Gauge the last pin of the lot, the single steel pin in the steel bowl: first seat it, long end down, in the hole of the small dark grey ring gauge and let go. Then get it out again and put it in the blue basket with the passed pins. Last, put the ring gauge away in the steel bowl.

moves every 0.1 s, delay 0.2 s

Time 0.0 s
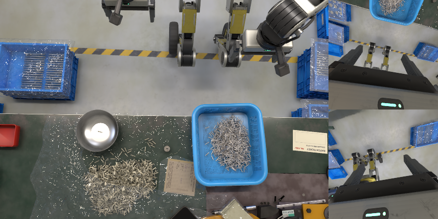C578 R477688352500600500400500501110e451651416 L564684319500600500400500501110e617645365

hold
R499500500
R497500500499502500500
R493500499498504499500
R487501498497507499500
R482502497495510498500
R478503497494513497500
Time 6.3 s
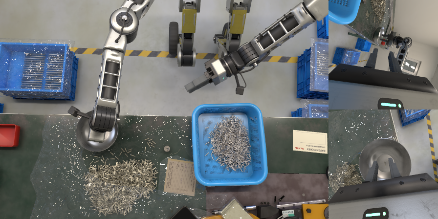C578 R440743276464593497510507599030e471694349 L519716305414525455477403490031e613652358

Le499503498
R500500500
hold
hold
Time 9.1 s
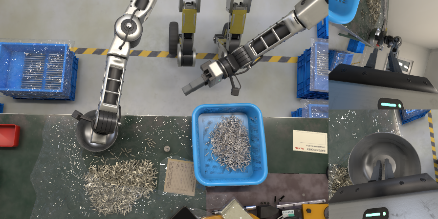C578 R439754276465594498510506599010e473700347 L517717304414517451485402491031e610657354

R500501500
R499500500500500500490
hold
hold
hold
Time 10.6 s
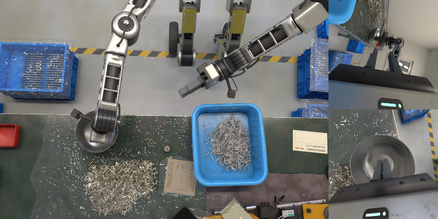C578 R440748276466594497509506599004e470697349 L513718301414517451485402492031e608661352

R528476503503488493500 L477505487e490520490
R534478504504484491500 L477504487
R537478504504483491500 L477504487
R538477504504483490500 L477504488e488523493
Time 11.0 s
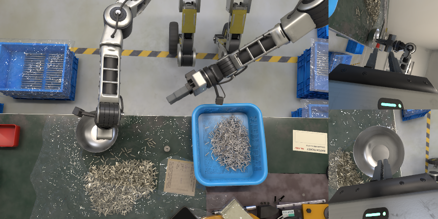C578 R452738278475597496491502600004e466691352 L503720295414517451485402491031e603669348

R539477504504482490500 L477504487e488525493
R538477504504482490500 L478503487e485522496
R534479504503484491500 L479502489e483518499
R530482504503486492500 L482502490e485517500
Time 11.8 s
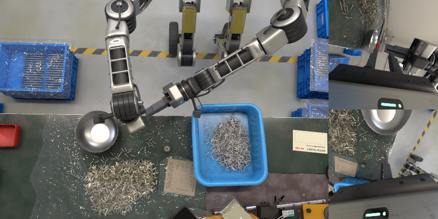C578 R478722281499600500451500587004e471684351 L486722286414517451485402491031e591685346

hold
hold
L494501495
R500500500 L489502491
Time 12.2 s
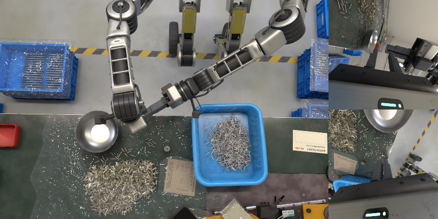C578 R478722281500600500450500587004e471684351 L486722286414517451485402491031e591685346

L491504493
L496505497
L499504500
L499504501
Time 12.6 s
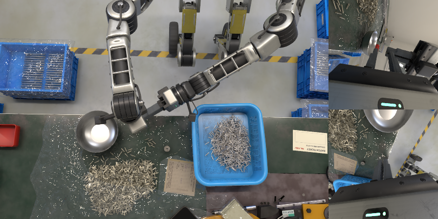C578 R478722281500600500450500587004e471684351 L483724283414517451485402491031e589692345

L499505501
L499508501
L499510501
L499510501
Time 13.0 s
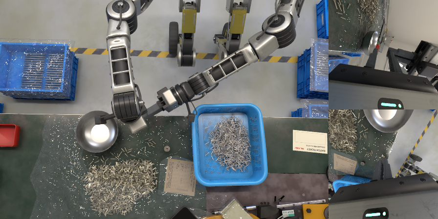C578 R478722281500600500450500587004e471684351 L482725283414517451485401492032e588693345

L500509500
L501509499
L502508500
L504506502
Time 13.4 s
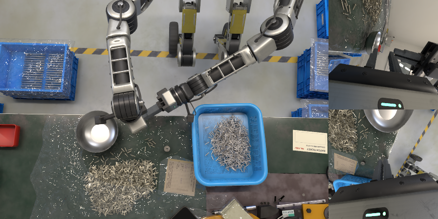C578 R478722281500600500450500587004e471684351 L482730284414517451485401491031e588696345

L509503505
L513501507
L509500505
hold
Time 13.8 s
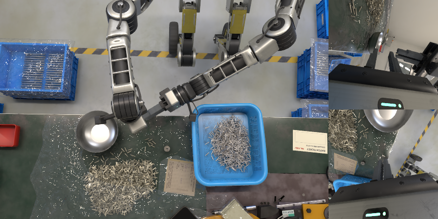C578 R478722281500600500450500587004e471684351 L486731286414517451485402491031e591693344

hold
R502502499499498501500 L506499504501501499500
R504504496498495503500 L514497508501501497500
R508507492496491505500 L526494513502500495500
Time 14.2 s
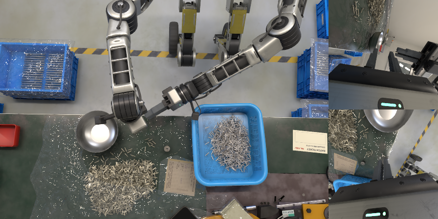C578 R479722281500600499449501586004e471684351 L487731287414518452484402491031e593691344

R511510489494486506500 L536492518504500494500
R514513487493483507500 L545491522504500493500
R516515485493481508500 L549490525505500492500
R517515484492480509500 L551489527505500491500
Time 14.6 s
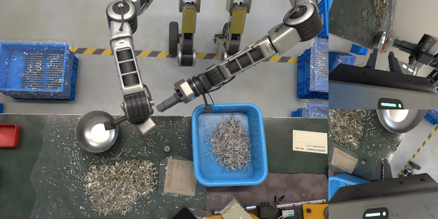C578 R483726277492599491434502575004e471686351 L502728294416527453476404487031e603674346

R517514484491480509500 L552489527505500491500
R517514484492480508500 L552489527505500491500
R517515483492480508500 L552489527505500491500e536465529
R518515483492481508500 L552489527506501491500e537469532
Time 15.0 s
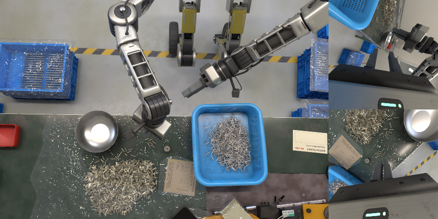C578 R490733270484596476415499552004e472688350 L524723306421541455464409480031e619656355

R518515484492482508500 L551489527506501491500e539475535
R518515485494486506500 L552490526505500491500
R517515486496490504500 L552490527505500491500
R515515488497494503500 L552489527505500491500
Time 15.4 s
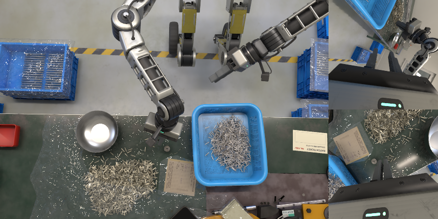C578 R498739263482590461404493529004e474692348 L547719318427554458453416473031e636645370

R512514490498497502500 L552489527505501490500e557509536
R509510493 L548490525505501491500e560523530
R506506496 L543491520504500492500e555532523
R502503498 L531494514503499494500e539529516
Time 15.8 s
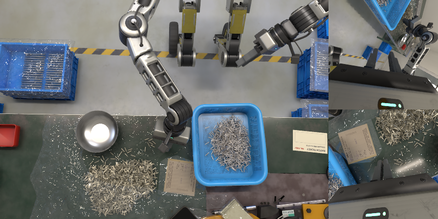C578 R504745259482589458403491523004e479695345 L569714329434566463443425468031e660648386

L520496509502499496500e524522509
L510498504
hold
hold
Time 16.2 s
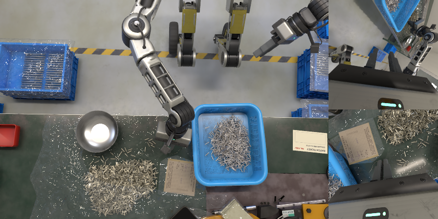C578 R504746258482589458403491523004e480695345 L578712334438570465439429465031e672658391

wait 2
R500503501
R500506501
R500506500
R500505500
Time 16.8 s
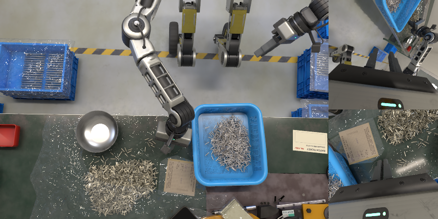C578 R504746258482589458403491523004e480695345 L578712334438571465439429465031e672657391

R500504500
R500503500
R500502500
R500502500
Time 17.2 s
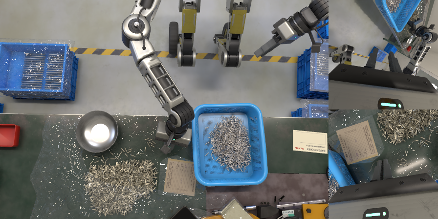C578 R504748258482589457403491523004e480696345 L578712334438571465439429465031e672657391

hold
hold
hold
hold
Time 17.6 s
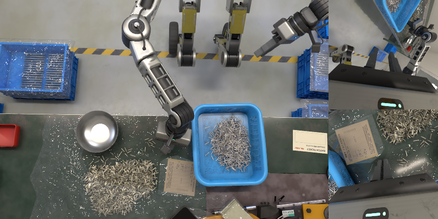C578 R504749258482589457403491523004e480697345 L578712334438571465439429465031e672657391

R500502500
R500504500
R500506501
R500507501
R500507500
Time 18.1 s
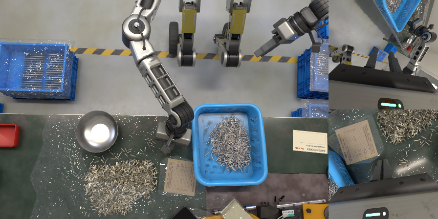C578 R504749258482588457403491523004e480697345 L578712334438571465439429465031e672657391

R500507500
R500507501
hold
hold
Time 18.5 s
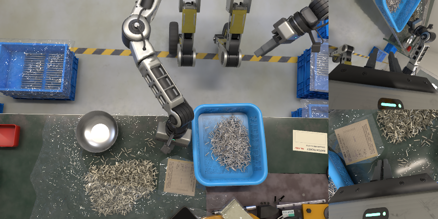C578 R504751258482589458403491523004e480698345 L578712334438571465439429465031e672657391

hold
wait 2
R500500500
R500499500501500500513
hold
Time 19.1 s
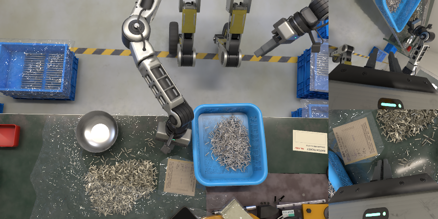C578 R504751258482589457403491523004e480698345 L578712334438571465439429465031e672657391

hold
hold
hold
hold
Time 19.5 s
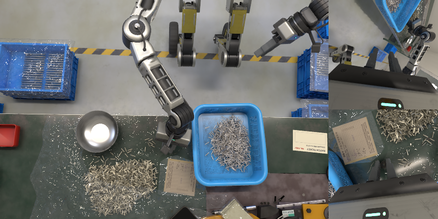C578 R504751258482589458403491523017e480697345 L578712334438571465439429465031e672657391

R500496500499500500519
R500492500
R499492500500500500500
R500494500
hold
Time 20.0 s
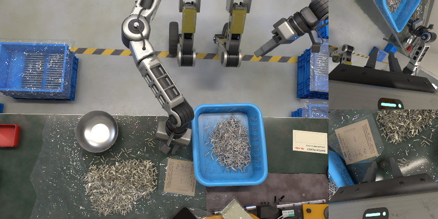C578 R504749258482589458403491523036e479696345 L578712334438571465439429465031e672657391

hold
R500500500
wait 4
R500501500502500499500
R500502500504500497490
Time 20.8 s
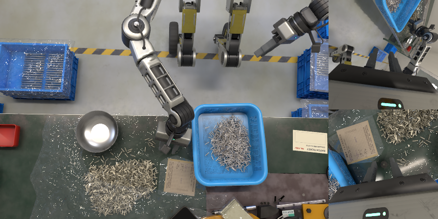C578 R504748258482589458403491523036e480696345 L578712334438571465439429465031e672657391

R500504500507499495500
R500505499509499494490
R500506499510500494500
R500505500510500494500
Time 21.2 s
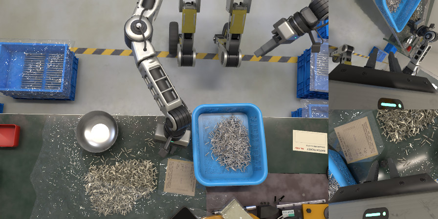C578 R504749258488593466402495522016e483697344 L578712334438571465439429465031e672657391

R500504501508500495500
R500503500505500497496
R500503500
R500503500
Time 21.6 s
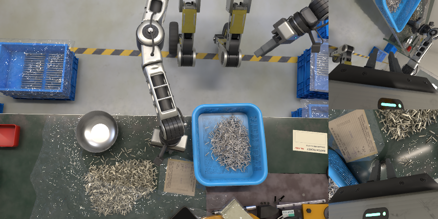C578 R504751258495597478402500521012e493699341 L578712334438571465439429465031e672657391

R500502500500500500500
R500501500
R500501500
R500501500500500500494
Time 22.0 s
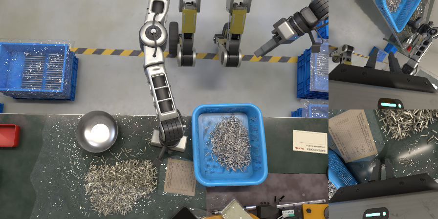C578 R505752258495598478402500521012e493699341 L578712334438571465439429465031e672657391

hold
hold
hold
R500501500500500500497
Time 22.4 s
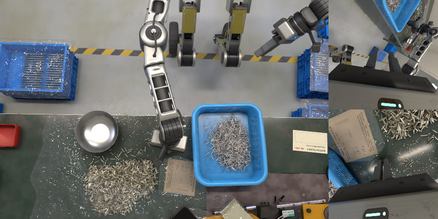C578 R505752258495597478402500521005e493699341 L578712334438571465439429465031e672657391

hold
hold
R499501500500500500508
hold
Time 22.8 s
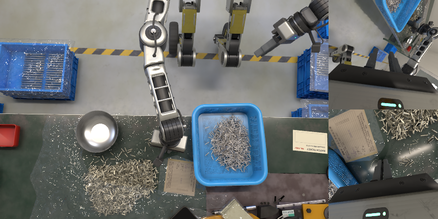C578 R505752258495597478402500521004e493699341 L578712334438571465439429465031e672657391

hold
R500502500500500500506
hold
hold
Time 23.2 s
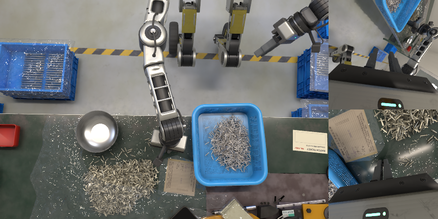C578 R504752258495597478402500521005e493699341 L578712334438571465439429465031e672657391

hold
hold
hold
hold
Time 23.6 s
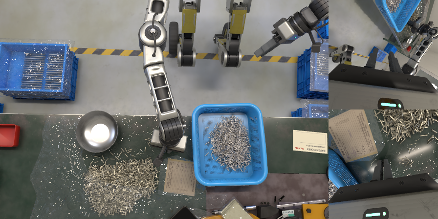C578 R505752258495597478402500521005e493699341 L578712334438571465439429465031e672657391

hold
R500500500
R500499500
R500495500
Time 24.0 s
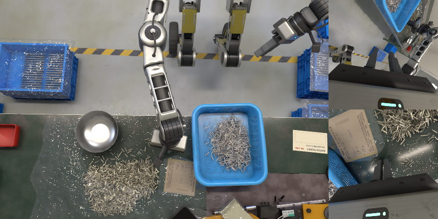C578 R505752259495597478402500521005e493699341 L578712334438571465439429465031e672657391

R500492500
R501489499
R502486500
R507481501500499500500
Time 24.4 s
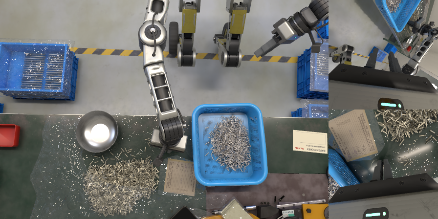C578 R504750259495597478402500521005e493698341 L578712334438571465439429465031e672657391

R512476502500498500500
R521471503499496499500
R528469504499494499500
R534469505499492498500
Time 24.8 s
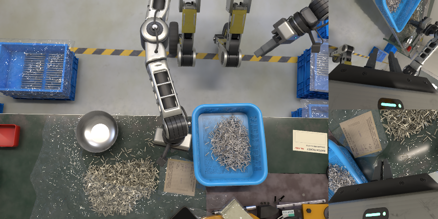C578 R510739259497597477402501518005e495693341 L578712334438571465439429465031e672657391

R540473505499490498500
R544480506498490498500
R547487507498490498500
R549494507499490498500
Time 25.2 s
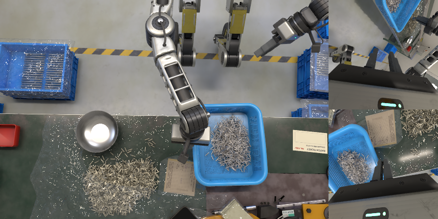C578 R527727262502597475400503504005e500687342 L578712334438571465439429465031e672657391

R550499507499490498500
R546507506498492499500
R539514506499494499500
R530523505499496499500
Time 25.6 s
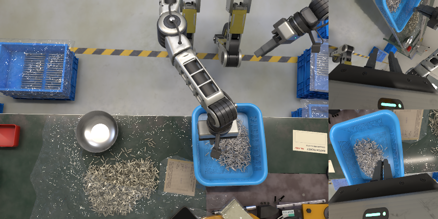C578 R545726264508596474401506491005e507687342 L578712334438571465439429465031e672657391

R522529503
R515531502
R511530501
R505525501
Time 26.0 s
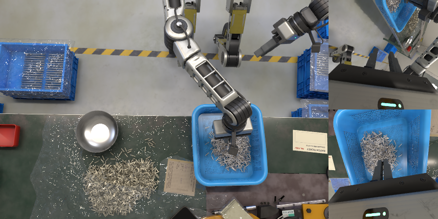C578 R558738267510596473401506487005e513693341 L578712334438571465439429465031e672657391

R501519500
R500512500
R500507500
R500504500
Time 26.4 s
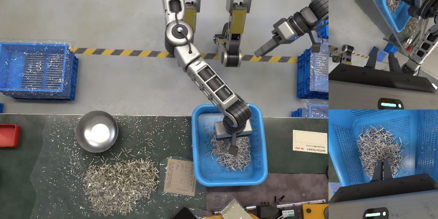C578 R559747267510596473401506487005e513697341 L578712334438571465439429465031e672657391

hold
hold
hold
hold
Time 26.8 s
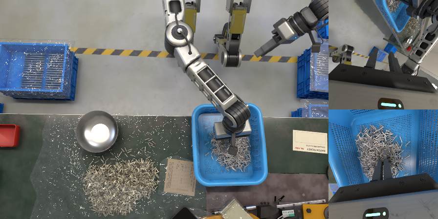C578 R559748267510596473401506487005e513698341 L578712334438571465439429465031e672657391

hold
hold
hold
hold
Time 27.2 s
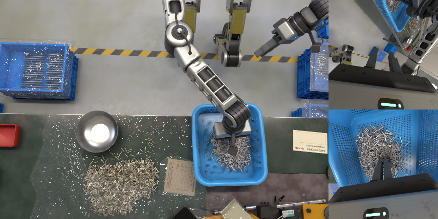C578 R559748267510596473401506487005e513698341 L578712334438571465439429465031e672657391

hold
hold
hold
hold
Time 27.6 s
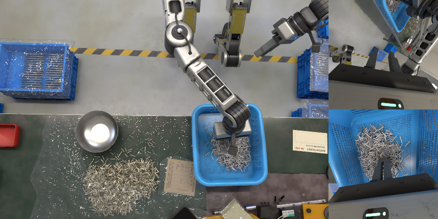C578 R559748267510596473401506487005e513698341 L578712334438571465439429465031e672657391

R500500500500500500521
hold
hold
hold
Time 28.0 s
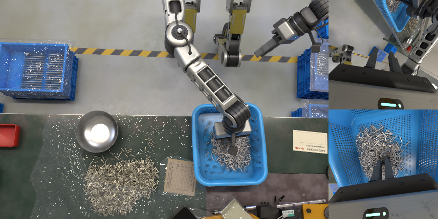C578 R559748267510596473401506487026e513698341 L578712334438571465439429465031e672657391

hold
hold
hold
hold
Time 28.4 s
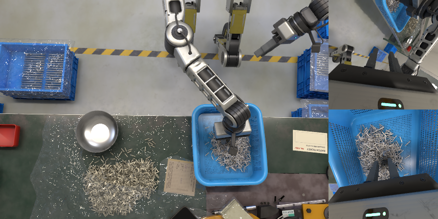C578 R559748267510596473401506487026e513698341 L578712334438571465439429465031e672657391

hold
hold
hold
R499495500
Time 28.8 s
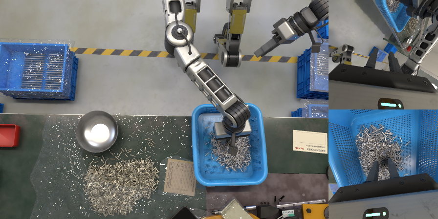C578 R559748267510596473401506487026e513698341 L578712334438571465439429465031e672657391

R498489500500500500503
R494479499
R488472499501500500509
R479467497500501500500
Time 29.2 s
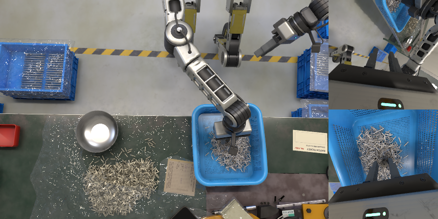C578 R558743267510596473401506487029e512695341 L578712334438571465439429465031e672657391

R471469496500503501500
R462478496501506501500
R455487495501509501500
R451497494501511502500
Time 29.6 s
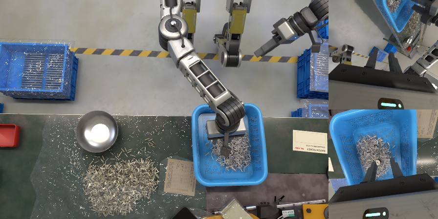C578 R546731265508596473401506491038e506689341 L578712334438570465439429465031e672657391

R450505494501512503500
R451514494501511502500
R452521494501510502500
R457526495501509502500
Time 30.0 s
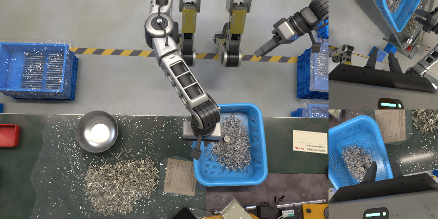C578 R525732262501597474400503508038e495690342 L578712334438571465439429465031e672658391

R463528496501508502500
R470525496501506501500
R478521497
R488515499500501500500
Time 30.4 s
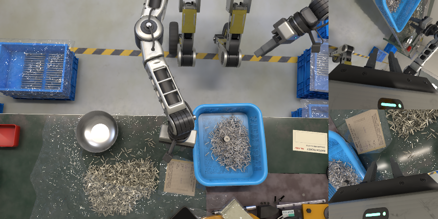C578 R508744260495597476402500520038e489695342 L578712334438571465439429465031e672657391

R494509500
hold
R500501500
hold
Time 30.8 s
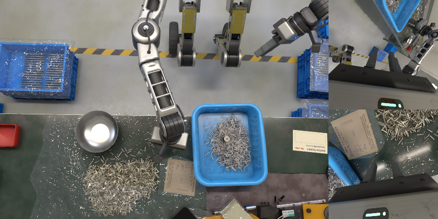C578 R505748260495597476402500521038e488697342 L578712334438571465439429465031e672657391

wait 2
R502495500
R505488500
R512479502500498500500
R519473503500496500500
R529471505500493500500
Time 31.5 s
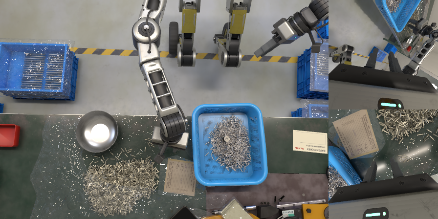C578 R506745260495597476402500520038e489695342 L578712334438571465439429465031e672657391

R538472506500490500500
R544478508501488500500
R548484508501488500500
R551492509501489500500
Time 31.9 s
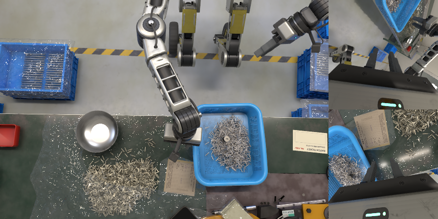C578 R520732262498597475400500508038e495689342 L578712334438571465439429465031e672657391

R552497509500489500500
R550504508500491500500
R546510507500493500500
R539519507501495500500
